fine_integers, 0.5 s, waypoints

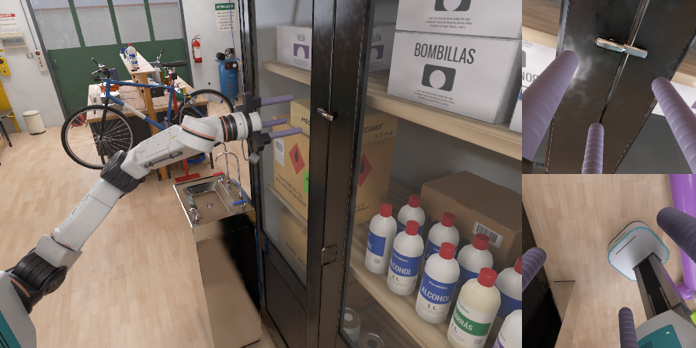R 614 -240 1324, 0 0 -100, 0 -100 0, 116. L 726 604 1618, 71 70 0, -61 62 -49, 80. Camera 969 -200 1889, -34 82 -46, 93 36 -5
61377,-24022,132362,31410,-2,-41,11600,72647,60358,161755,-9487,12515,2080,8017

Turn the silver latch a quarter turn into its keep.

61387,-23969,132369,31412,2,-10,11600,70373,58416,162492,-9556,12564,2101,8017
